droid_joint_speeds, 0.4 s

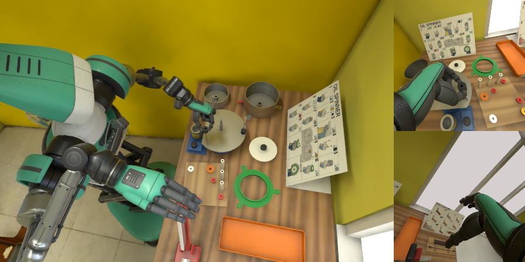R joints 133 63 -80 123 -113 93 -116, 452 -219 571, 49 -9 -87, 85 -15 50, 96, tips 15 -12 123, 21 106 124, 4 106 125, -13 107 122, -28 104 102. L joints 16 41 -10 141 34 -92 66, 424 161 238, 12 -40 -91, -96 -28 0, 8, tips 17 -31 124, 16 -63 125, 6 -45 63, -10 -43 56, -22 -42 51. Torso joints 288. Base. Camera 574 -343 1129, -18 47 -86, 97 22 -8

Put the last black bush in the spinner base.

[0.00, 0.00, 0.00, 0.00, 0.00, 0.00, 0.00, 0.00, 0.000, 0.000, 0.000, 0.000, 0.000, 0.000, 0.000, 0.000, 0.000, 0.000, 0.000, 0.000, 0.000, 0.000, 0.000, -0.07, 0.01, -0.01, -0.01, -0.04, 0.07, -0.01, 1.00, -0.003, 0.000, 0.000, 0.000, 0.000, 0.000, 0.000, 0.000, 0.000, 0.000, 0.000, 0.000, 0.000, 0.000, 0.000, 0.000, 0.000, 0.000, 0.000]
